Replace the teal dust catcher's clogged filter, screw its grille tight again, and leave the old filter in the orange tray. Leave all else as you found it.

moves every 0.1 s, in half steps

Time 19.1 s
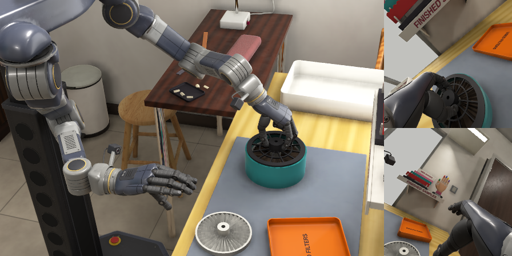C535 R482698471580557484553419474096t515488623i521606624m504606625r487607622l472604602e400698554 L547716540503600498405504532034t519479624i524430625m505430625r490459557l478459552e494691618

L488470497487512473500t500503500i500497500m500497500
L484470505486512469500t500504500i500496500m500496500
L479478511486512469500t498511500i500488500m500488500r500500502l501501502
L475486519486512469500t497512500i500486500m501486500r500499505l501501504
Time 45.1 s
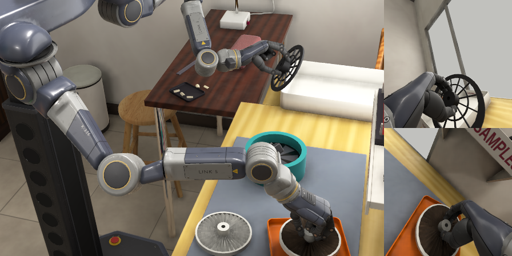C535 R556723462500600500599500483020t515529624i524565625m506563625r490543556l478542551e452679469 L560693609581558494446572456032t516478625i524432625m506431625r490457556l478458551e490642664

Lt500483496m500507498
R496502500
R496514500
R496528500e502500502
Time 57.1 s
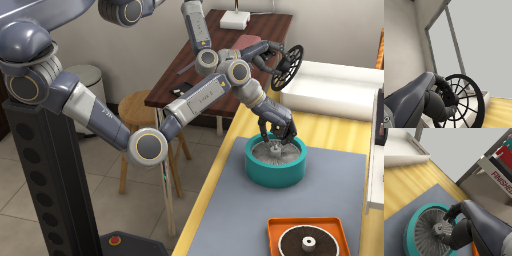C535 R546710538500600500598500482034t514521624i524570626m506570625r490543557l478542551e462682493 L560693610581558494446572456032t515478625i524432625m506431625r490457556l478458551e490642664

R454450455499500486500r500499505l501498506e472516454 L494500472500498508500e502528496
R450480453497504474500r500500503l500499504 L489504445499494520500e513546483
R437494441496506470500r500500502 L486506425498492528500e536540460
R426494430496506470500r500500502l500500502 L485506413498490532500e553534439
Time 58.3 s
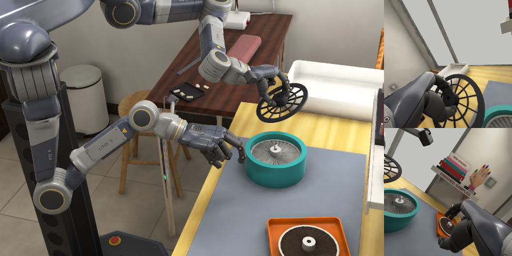C535 R512700503549587493584451476050t514514624i524579626m506579625r490540566l479539560e401713500 L552699571543590501425536444032t515478625i524432625m506431625r490457556l478458551e510655632

R475496477499502490500e461492670 L495502474497498510500
R473496475499502490500e473480633 L493502474497498512500
R469500474499502490500e471478585 L494502470499496512500
R460500464499502486500 L492502456499496516500
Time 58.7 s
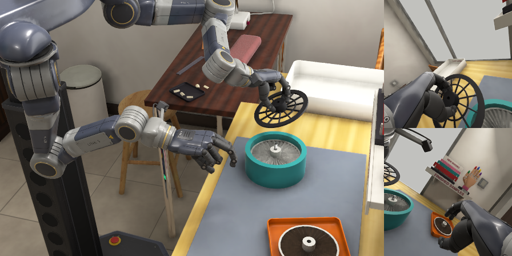C535 R507699498555583491579444475050t514514624i524579626m506579625r490540566l479539560e393710529 L551700565535594501424529442032t515478625i524432625m506431625r490457556l478458551e512656626

R451500451497504482500 L491504443499494520500
R445498447497504480500 L489506441499494522500
R441496445497504478500 L493504452499494522500
R441496443497504478500 L496502464497492522500
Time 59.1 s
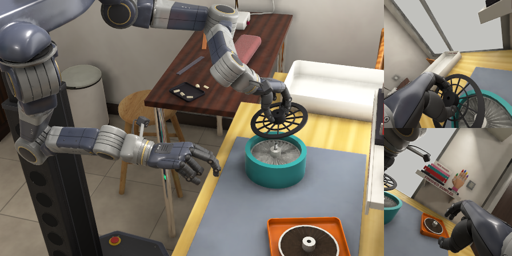C535 R496698487567573489569433475050t514514624i524579626m506579625r490540566l479539560e382704537 L549702553519598501423516438032t515478625i524432625m506431625r490457556l478458551e514658613

R443498443497504478500 L494504466497494522500e504494458
R447498447497504480500 L492510460499496518500
R451498451497506482500 L492516458499496512500
R456496456499504482500 L492520464497496510500
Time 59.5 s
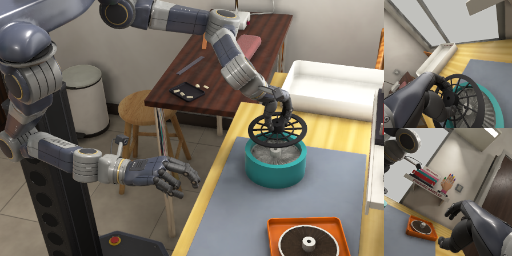C535 R485698475577562485558422474050t514514624i524579626m506579625r490540566l479539560e372701535 L548704544506600501424505435032t515478625i524432625m506431625r490457556l478458551e514658603

R468496468499502486500e488494499 L494520472498498508500
R485496487498502494500 L495518480500498506500
L497512488500498504500
L498504496
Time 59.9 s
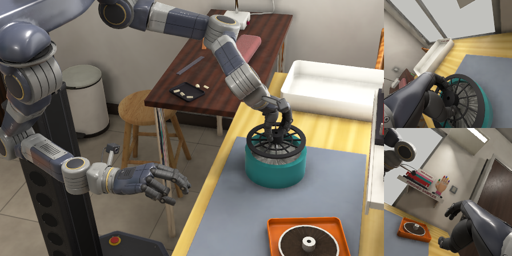C535 R481697471580558484553419474050t514514624i524579626m506579625r490540566l479539560e370700535 L547709539500600500426500433032t515478625i524432625m506431625r490457556l478458551e513660598

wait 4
R498500502 L500498502
hold
hold
R498500502 L498498502
hold
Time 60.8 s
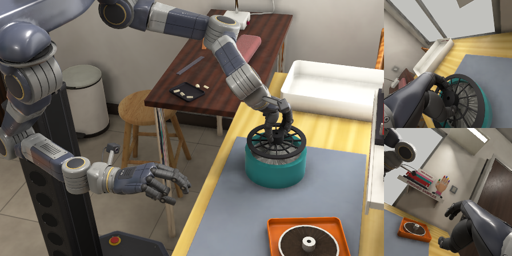C535 R481697471580558483553419474050t514514624i524579626m506579625r490540566l479539560e370700536 L547709539500600500426500433032t515478625i524432625m506431625r490457556l478458551e513660598

L498498502500500502500
L498500502
L498502502500500504500
L498506502
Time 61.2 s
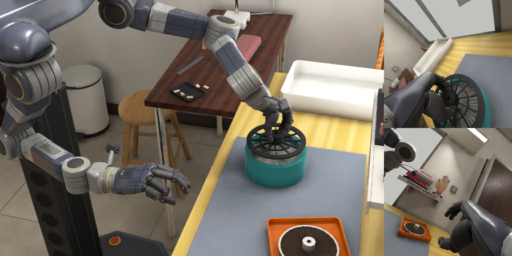C535 R481697471580558484553419474050t514514624i524579626m506579625r490540566l479539560e370700536 L547709540498600500426499433032t515478625i524432625m506431625r490457556l478458551e513660598

L498506502
L498508502
L498508500
L498506500
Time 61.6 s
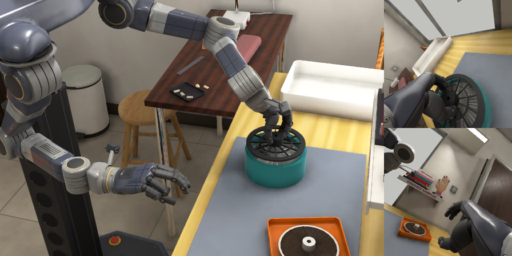C535 R481697471580558484553419474050t514514624i524579626m506579625r490540566l479539560e370700536 L547711540498600500426498433032t515478625i524432625m506431625r490457556l478458551e513661598

L498506500t501483495
hold
hold
hold
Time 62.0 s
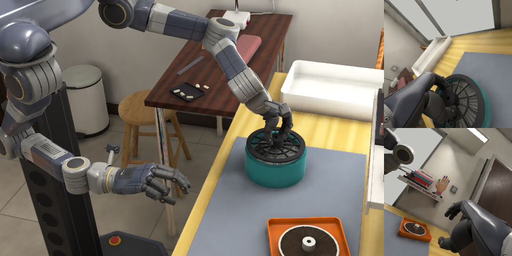C535 R481697471580558484553419474050t514514624i524579626m506579625r490540566l479539560e370700536 L547712540498600500426498433032t515478624i524432625m506431625r490457556l478458551e512661598

L498504502
L498510502
L498512502
L498510502
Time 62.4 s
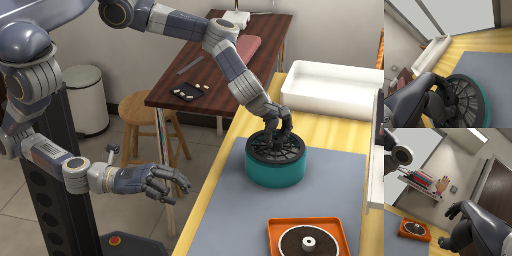C535 R481697471580558484553419474050t514514624i524579626m506579625r490540566l479539560e370700536 L547714540498600500426498433032t515478624i524432625m506431625r490457556l478458551e512662598

hold
L498502500498504500500
L498500500498518500500e503496516
L498500500498536500500
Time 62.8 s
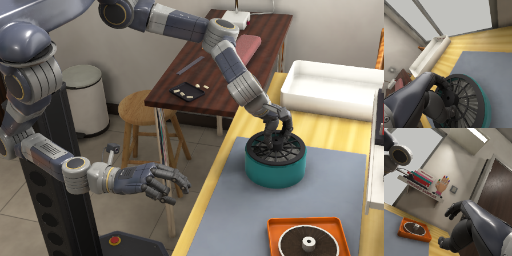C535 R481697471580558484553419474050t514514624i524579626m506579625r490540566l479539560e370700536 L547715540498600500422498438032t515478624i524431625m506431625r490457556l478458551e512662600

L498500500498560500500e505492556
L498500500498580500500
L498500500498580500500e500490578
L496500502498572500500
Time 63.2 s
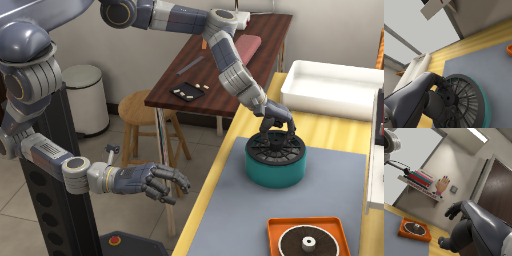C535 R481697471580558484553419474050t514514624i524579626m506579625r490540566l479539560e370700536 L547715540498600499401498484032t515478624i524432625m506431625r490457556l478458551e513661614

L496500502498566500500
L498500500498566500500e491488558
L498500500498566500500t499483496
R498500500 L498500500498562500500
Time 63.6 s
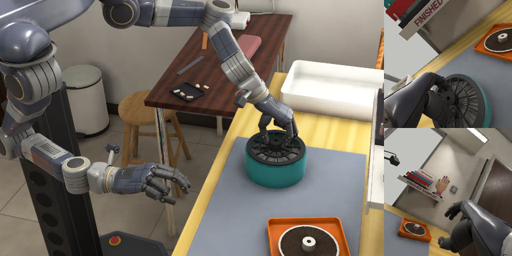C535 R481697471580557484553419474050t514514624i524579626m506579625r490540566l479539560e370700536 L547715539498600499406499534032t515478624i524431625m506431625r490457556l478458551e511658627

L498500502500538500500
L498500502500514500500
hold
hold
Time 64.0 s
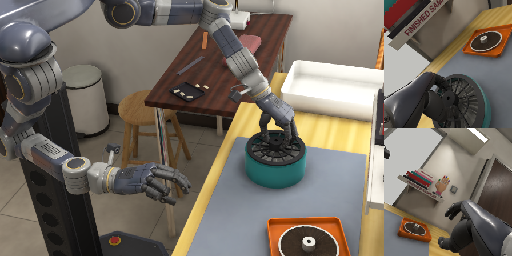C535 R481697471580558484553419474050t514514624i524579626m506579625r490540566l479539560e370700535 L547715539498600499413499550032t515478624i524431625m506431625r490457556l478458551e510658631

L498498502498498498500t499487498i499507499m500506499
L496494502496500494500t500496500i500502500m500502500
L494486504491502483500t500501500i500499500m500499500e491504520
L492476504485502475500t500502499i500498499m500498499e482514531
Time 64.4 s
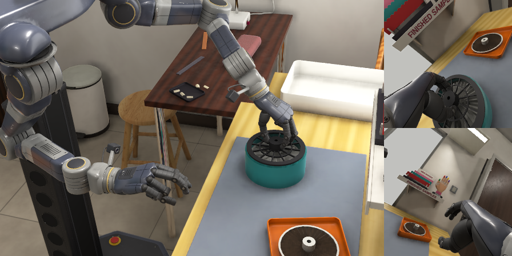C535 R482697471580558484553419474050t514514624i524579626m506579625r490540566l479539560e370700536 L547714540504600496414506550034t515479624i524430626m506429626r490457556l478458551e509659633

L488472507484502471500t500503499i500497499m500497499e476522537
L481476511484502469500t500504500i500496500m500496500e468534540
L471484516484502469500t500512500i500487500m500488500r500502503l500502503e458544544
L465490522482502471500t500512500i499486500m500487500r500503504l500501503e445552547
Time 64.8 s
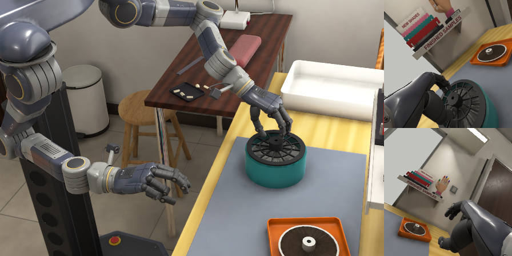C535 R481697471580558484553419474050t514514624i524579626m506579625r490540566l479539560e370700536 L544709542526595484418531549046t515485624i524423625m506423625r490458557l478458551e501666642

L465498524482502471500t500508500r500502506l501502506
L467504522484502471500l501501503
L473508517484502469500
L483508513486502471500r500500502l500500502
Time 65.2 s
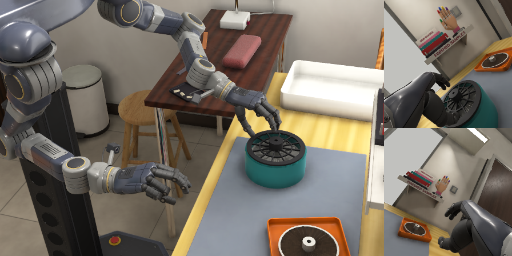C535 R481697471580558484553419474050t514514624i524579626m506579625r490540566l479539560e370700535 L538709546546584471428554544064t515493624i523413625m506414625r490460563l478460556e485681651

L501506520491502481500r500500502
L522504533r500500502
L550502543r500500502l500500502e502468528
L574500542
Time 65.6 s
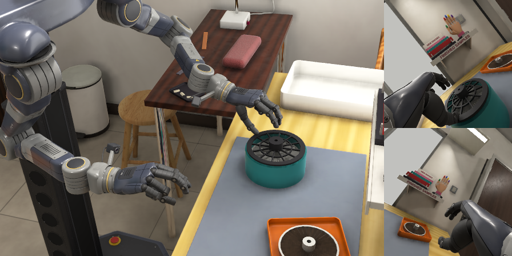C535 R481697471580558484553419474050t514514624i524579626m506579625r490540566l479539560e370700535 L543710552552579467434561542063t516492624i523413625m506414625r490460565l478460558e477682656

L587500523t499502501
L590500499l501501501
L586500473e560482459
L577500450t499503500e565486443
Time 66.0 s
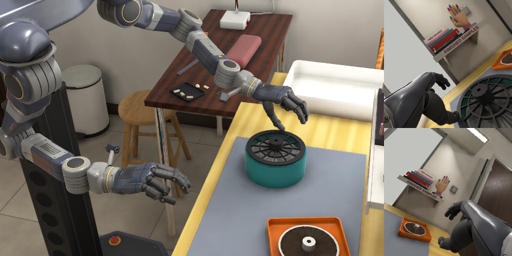C535 R481697471580557483553419474050t514514624i524579626m506579625r490540566l479539560e370700535 L562710553551579467433561543063t516492625i523413625m506414625r490460566l479461560e487676653

L560500429e562496429
L539500416e554504423
L513502409t499503500e542510422
L491502407t499503500e530514424
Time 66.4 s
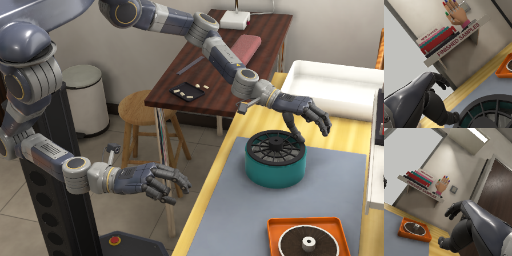C535 R481697471580558483553419474050t514514624i524579626m506579625r490540566l479539560e370700535 L571710536551579467433561543064t515493625i523413625m506414625r490460566l479461560e500674637

L467502412e518518431
L446502423e507524442
L425502440e496528460
L410502457e489530475
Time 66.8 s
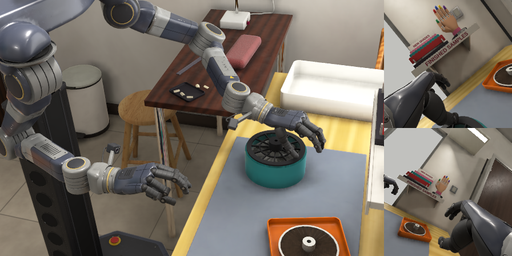C535 R481697471580558484553419474050t514514624i524579626m506579625r490540566l479539560e370700536 L562710520552579467433561543065t513493625i523413625m506414625r490460566l479461560e502678625

L403502483e480532495
L401502507t503502499e471532514
L410502533e464528536
L419502554e459520554
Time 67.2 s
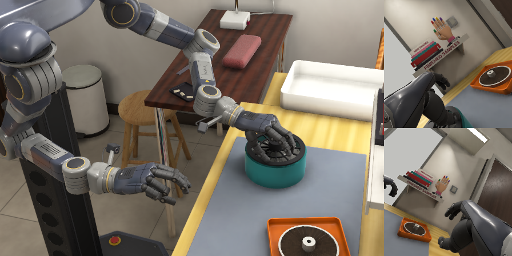C535 R481697471580558484553419474050t514514624i524579626m506579625r490540566l479539560e370700535 L542710520552579467434561543064t515492624i523413625m506414625r490460566l479461560e497684628

L440500573t501503500e458508572
L459500586t500504500e457494584
L485500593e459476590
L509502593e461462586
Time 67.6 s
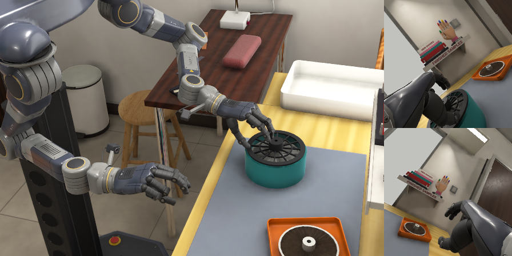C535 R481697471580558484553419474050t514514624i524579626m506579625r490540566l479539560e370700535 L534710538552579467434562542065t517493624i523413625m506414625r490460566l479461560e488683645

L536502584t498503500e468456574
L554502573e479458557
L573502554t497503500e496462534
L588502535e513470511
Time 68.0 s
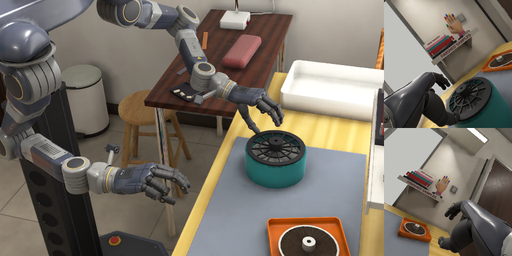C535 R481697471580557484553419474050t514514624i524579626m506579625r490540566l479539560e370700535 L544710554552579467433561542065t516494624i523413625m506414625r490460566l479461560e483674658

L594502507t498502500e533480486
L593502483t498502501e546490464
L582502458t499503501e555494447
L569502438e558498433
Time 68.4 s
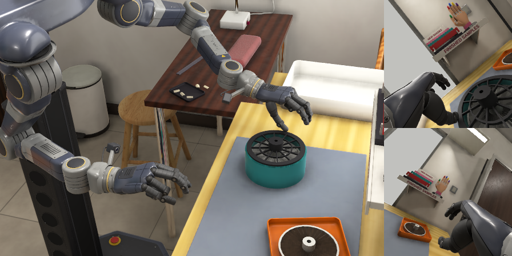C535 R481697471580558483553419474050t514514624i524579626m506579625r490540566l479539560e370700535 L564710552551579467433561543063t514492625i523413625m506414625r490460566l479461560e493669652

L550502421e556504423
L531502410t500505499e549508416
L505502404t501505499e538512418
L479502405e526518421
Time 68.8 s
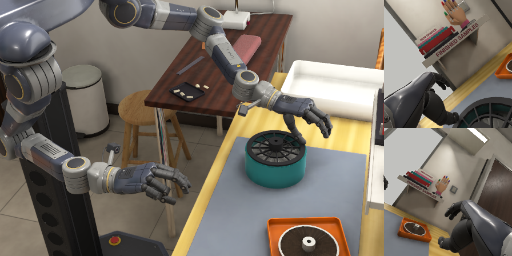C535 R481697471580558483553419474050t514514624i524579626m506579625r490540566l479539560e370700535 L571710534551579468433561543064t513493624i523413625m506414625r490460566l479461560e504669635

L453502411t502504500e516520433
L434502424e507522446
L417502447t502505500e498526466
L410502469t502505500e491528483
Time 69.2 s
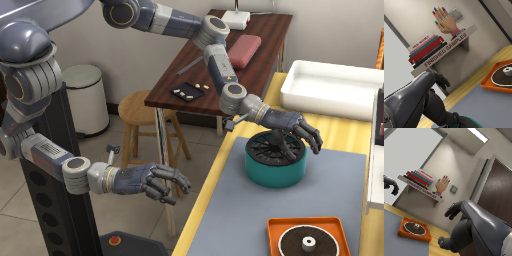C535 R481697471580558484553419474050t514514624i524579626m506579625r490540566l479539560e370700536 L559710519552579467433561543064t514493624i523413625m506414625r490460566l479461560e506673625

L420502490t502505500e486524497
L440502503e486518507
L466502504
hold
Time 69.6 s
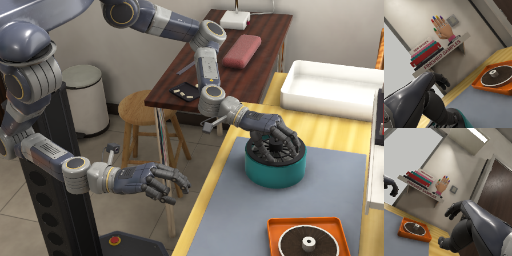C535 R481697471580558483553419474050t514514624i524579626m506579625r490540566l479539560e370700535 L547710519552579467434561542065t515493625i523413625m506414625r490460566l479461560e503676626

L494502498
hold
L492502498
L476502505
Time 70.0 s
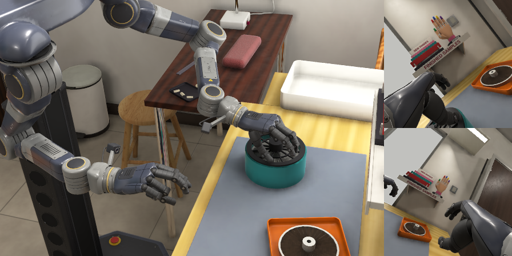C535 R481697471580558483553419474050t514514624i524579626m506579625r490540566l479539560e370700535 L546710519552579467433561542065t515493625i523413625m506414625r490460566l479461560e503676626

L457502514
L442502535e480512535
L439502557e473508555
L452502574t501505499e466500572
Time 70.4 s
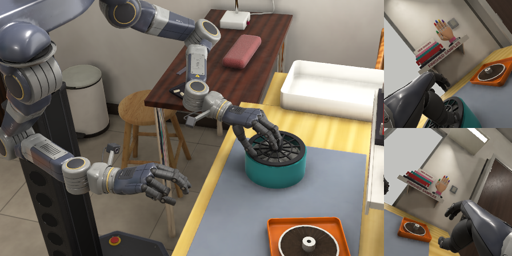C535 R481697471580558484553419474050t514514624i524579626m506579625r490540566l479539560e370700535 L535710529552579467434562542064t516493625i523413625m506414625r490460566l479461560e499678633

L471502585e464486582
L497502588e463470584
L519502585e464460580
L544502576t498504500e471458565
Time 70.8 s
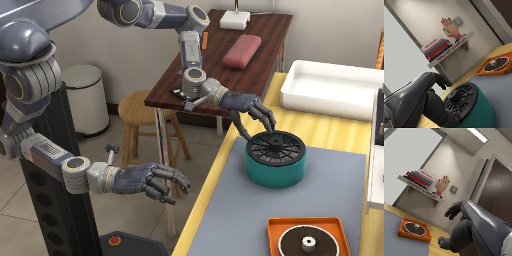C535 R481697471580557484553419474050t514514624i524579626m506579625r490540566l479539560e370700535 L536710545552579467434562542066t518494624i523413625m506414625r490460566l479461560e491673651

L563502563e479462547
L578502544t497502500e495470524
L587504523e512478501
L590504497t498501500e531486478
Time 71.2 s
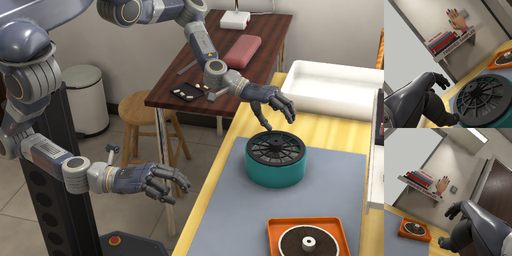C535 R481697471580557483553419474050t514514624i524579626m506579625r490540566l479539560e370700535 L554710556551579467433561543066t514494624i523413625m506414625r490460566l479461560e490665657

L587502475e542494460
L577502452e549500443
L564500433t501503500e550504431
L542500418e548506422
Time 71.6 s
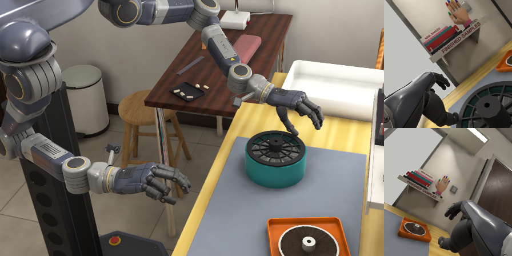C535 R481697471580558483553419474050t514514624i524579626m506579625r490540566l479539560e370700535 L570710545551579468433561543065t513493624i523413625m506414625r490460566l479461560e500663646

L521500411e542508420
L500500422t502503500e530510433
L487500441498498500500e519510451
L488494465498492504500t503504500
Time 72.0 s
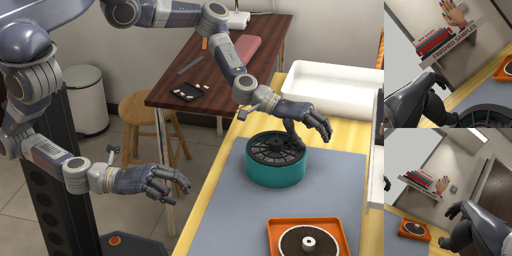C535 R481697471580558483553419474050t514514624i524579626m506579625r490540566l479539560e370700535 L570711531551580468432561542064t514493624i523413625m506414625r490460566l479461560e507663633

L493488486500486508500t503504501
L496484494499484510500t502502500
L494484498499482512500t500498500
L482480503499476514500t499497500
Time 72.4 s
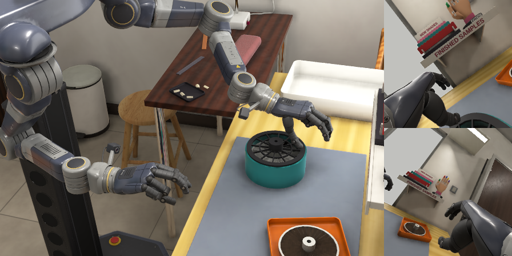C535 R481697471580558483553419474050t514514624i524579626m506579625r490540566l479539560e370700535 L569708531548584474422554532066t516495624i523413625m506414625r490460566l479461560e510661628

L470478508501470518500
L472484508501468520500e512488471
L482494505501468520500e512492463
L484498503501468520500e510496458
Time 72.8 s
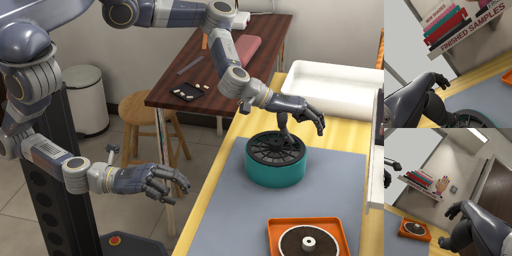C535 R481697471580558483553419474050t514514624i524579626m506579625r490540566l479539560e370700535 L564706533540590485410542512065t515493624i523413625m506414625r490460566l479461560e512659623

L480500505501468520500
L475500509499468520500
L473500511499468520500
L473500511501468520500
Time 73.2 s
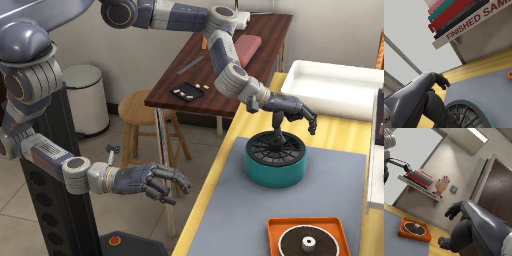C535 R481697471580558483553419474050t514514624i524579626m506579625r490540566l479539560e370700535 L559706535528596493404527489065t515493625i523413625m506414625r490460566l479461560e513660615

L473500511501468520500
L471500510501468520500e502500466
L471502510501468520500e502498468
L473500511501468520500
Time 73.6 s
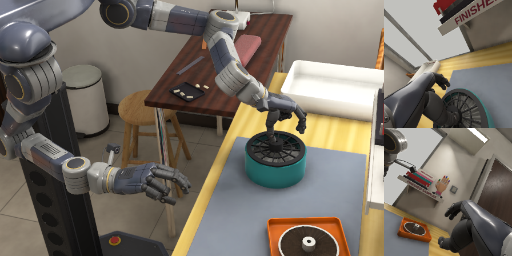C535 R481697471580558483553419474050t514514624i524579626m506579625r490540566l479539560e370700536 L552707537514599498407513466065t515493625i523413625m506414625r490460566l479461560e513660608

L473500513501468520500
L473502513501468520500
L475502511499472518500
L484500507499482510500
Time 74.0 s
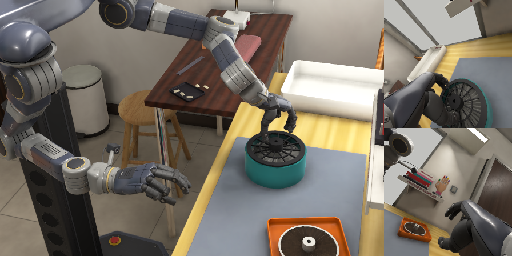C535 R481697471580558484553419474050t514514624i524579626m506579625r490540566l479539560e370700536 L547707540501600500416500446065t515493625i523413625m506414625r490460566l479461560e513662603

hold
hold
hold
L500516502t500496500i500506500m500505500
L500532502
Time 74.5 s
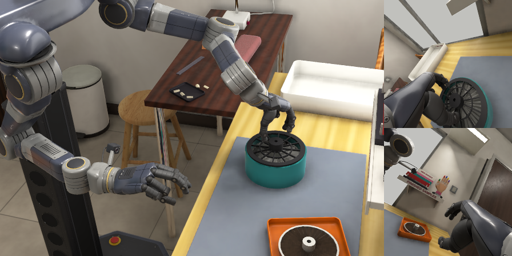C535 R481697471580558484553419474050t514514624i524579626m506579625r490540566l479539560e370700536 L547707540500600500416500445065t515493625i523413625m506414625r490460566l479461560e512663602

L498534502t500496500i500506500m500505500e496512500
L498526500500500500500t500496500i500505500m500505500e498506500
L498516502t500496500i500505500m500505500
L498510500t500496500i500504500m500505500
